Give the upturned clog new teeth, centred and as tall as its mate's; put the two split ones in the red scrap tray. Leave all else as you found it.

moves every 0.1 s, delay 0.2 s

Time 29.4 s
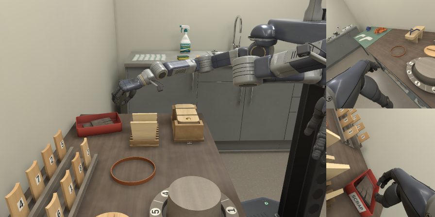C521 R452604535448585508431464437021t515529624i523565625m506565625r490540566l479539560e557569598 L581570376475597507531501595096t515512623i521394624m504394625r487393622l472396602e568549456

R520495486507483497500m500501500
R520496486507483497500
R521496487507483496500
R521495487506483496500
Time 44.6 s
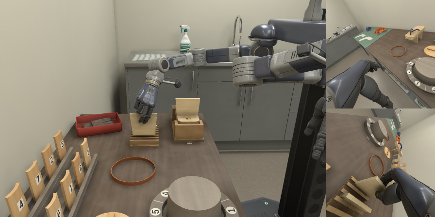C521 R480601493461592499502500400005t515536624i524556625m506556625r490540559l479540553e544557580 L581570376475597507531501595096t515512623i521394624m504394625r487393622l472396602e568549456

R518479542491500500500e523507543
R521492549490500499500r499501499l500501499
R522497551490500499500
R523500550490500500500
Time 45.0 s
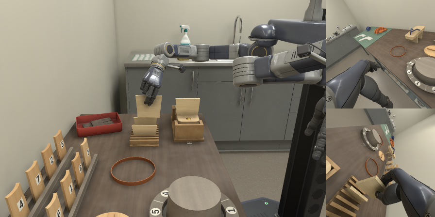C521 R487590509461591488501488401005t515536624i524556626m506556625r490541557l479541552e554558598 L581570376475597507531501595096t515512623i521394624m504394625r487393622l472396602e568549456

R525500549490500500500r500502499e543527532
R529500546491500499500e545524528
R534500542492500499500e546523522
R540500534494499500500e547521518
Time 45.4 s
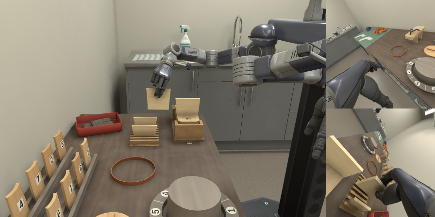C521 R498590530461589475501473404005t515536624i524556626m506556625r490543556l478541551e574570613 L581570376475597507531501595096t515512623i521394624m504394625r487393622l472396602e568549456

R547499525496499500500e548517514
R549500517e546514511
R548501511e543510507
R537504506e533509503
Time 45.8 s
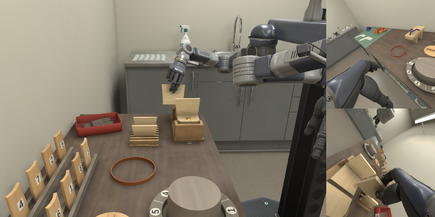C521 R517590542460586469502467406005t515536624i524556626m506556625r490543556l478541551e595578620 L581570377475597507531501595096t515512623i521394624m504394625r487393622l472396602e568549456

R520507503e518507500
R508508501
R502505500
R501502499
